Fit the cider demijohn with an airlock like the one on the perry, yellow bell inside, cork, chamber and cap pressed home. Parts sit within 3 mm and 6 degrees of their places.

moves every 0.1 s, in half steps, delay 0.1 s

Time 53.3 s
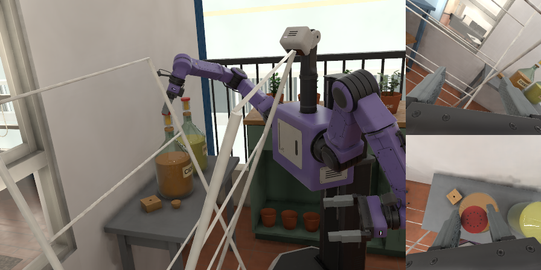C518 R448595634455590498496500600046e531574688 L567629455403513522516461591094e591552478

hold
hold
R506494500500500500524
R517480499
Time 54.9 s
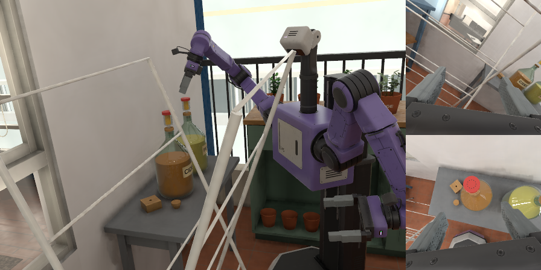C518 R469573635455589498496500600094e537571690 L567629455403513522516462591094e591552478

hold
hold
hold
hold
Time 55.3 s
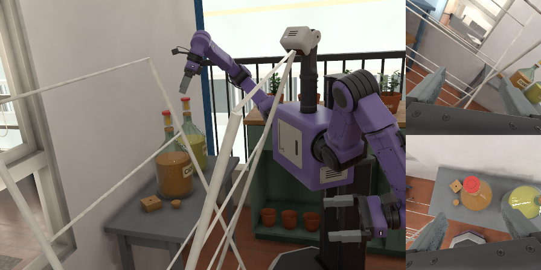C518 R469573635455589498496500600094e537571690 L567629455403513522516462591094e591552478

hold
hold
hold
hold
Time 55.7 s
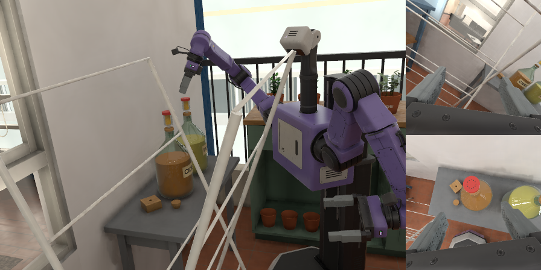C518 R469573635455589498496500600094e537571690 L567629455403513522516462591094e591552478

done
